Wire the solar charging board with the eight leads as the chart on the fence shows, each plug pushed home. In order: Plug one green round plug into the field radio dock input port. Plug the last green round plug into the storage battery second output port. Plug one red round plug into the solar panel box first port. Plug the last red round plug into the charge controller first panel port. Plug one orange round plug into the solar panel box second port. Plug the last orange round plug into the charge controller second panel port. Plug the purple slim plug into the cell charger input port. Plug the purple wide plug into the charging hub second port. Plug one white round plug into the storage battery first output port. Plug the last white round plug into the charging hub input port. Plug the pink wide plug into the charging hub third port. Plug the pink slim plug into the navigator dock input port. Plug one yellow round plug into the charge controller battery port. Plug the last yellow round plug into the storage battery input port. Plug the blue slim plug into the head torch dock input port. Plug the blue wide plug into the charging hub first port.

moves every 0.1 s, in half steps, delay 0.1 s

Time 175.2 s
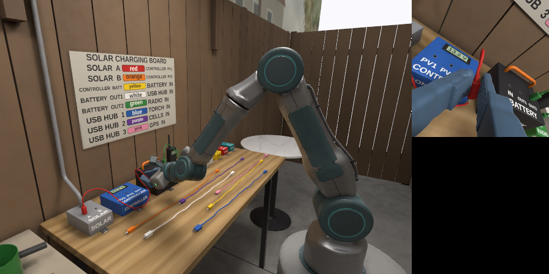C515 R440595458430536561553468579011e544498403

R447482468498516537500
R447486474499516537500
R447498482499516537500
R445516490500516535500
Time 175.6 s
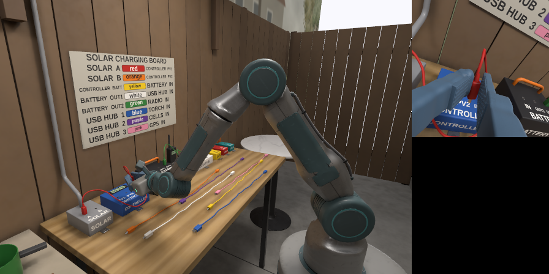C515 R429592451430518570568485572011e532505399

R443544508500516527500
R447562524501514517500
R467546521500508508500
hold
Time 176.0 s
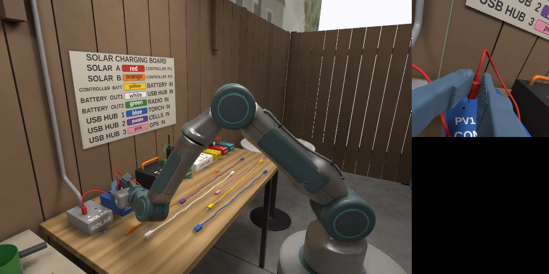C515 R419598452436506577577498564011e515520398

R504494501
hold
hold
hold
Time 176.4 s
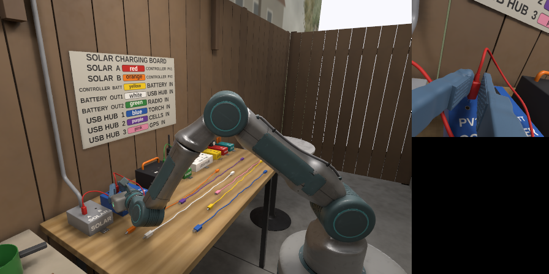C515 R416603454437504578578500563011e513523398

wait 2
R503496503
hold
R502498501501500502500
R502498499
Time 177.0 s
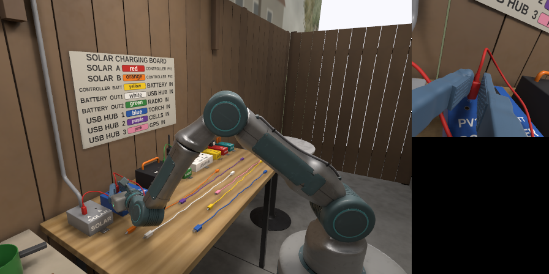C515 R416603454437504578578500563011e513523398

R502500499
R504504501
R504508501
R503508503
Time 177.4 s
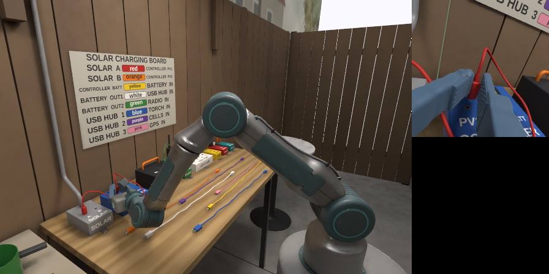C515 R416603454437503578578500563011e512524398

R504506501
R502506501
R502508499
R504512501500502500500
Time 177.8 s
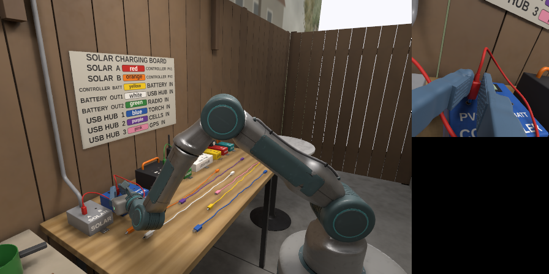C515 R416605454437503578578500563012e511525399

R502516501
R502520501
R501524502
R501528502
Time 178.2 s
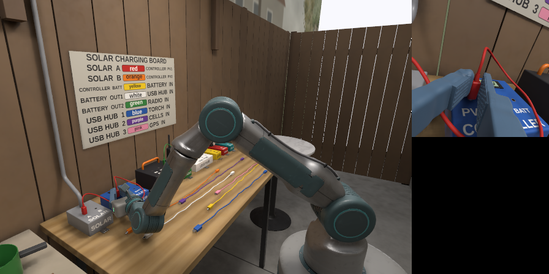C515 R416608454438503578578500562011e509527398

R501528502
R501530502
R501524502
R501512502
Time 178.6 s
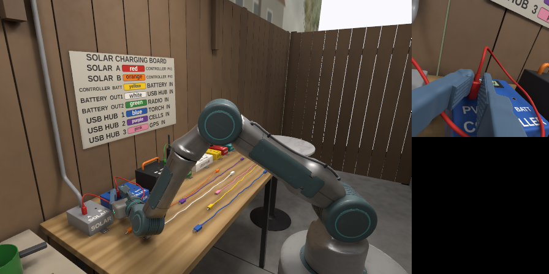C515 R416608454438501578578501562011e508529399

R501504502
R501498502
R501496502
hold
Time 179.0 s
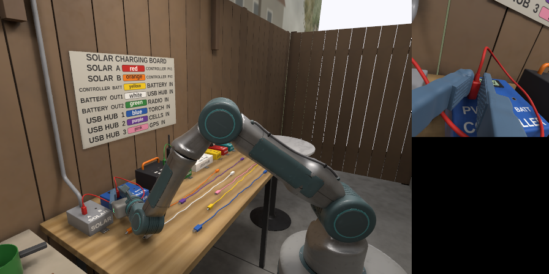C515 R416608454438503578578500562011e509527398

hold
R501494502500500500510
R501494502500500500506
hold
